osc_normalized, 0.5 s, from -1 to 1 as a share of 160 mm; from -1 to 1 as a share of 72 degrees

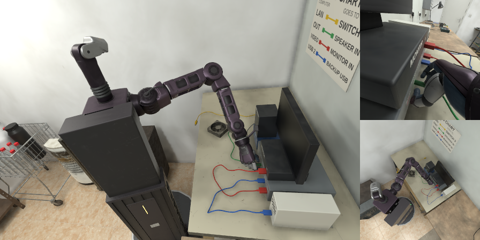R -185 -555 909, -22 -48 -85, -90 45 -2, 17, tips 14 19 90, 14 60 91, 6 36 61, -8 34 53, -18 33 48. Base. Camera -642 -239 1632, 79 -4 -62, -19 -97 -18

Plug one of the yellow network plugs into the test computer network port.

[0.130, 0.126, 0.196, -0.003, -0.011, -0.047, 0.57, 0.000, 0.000, 0.000, 0.000, 0.000, 0.000, -0.006, 0.005, 0.004, 0.000, 0.000, 0.007, 0.001, 0.000, 0.011, 0.000, 0.000, 0.000]
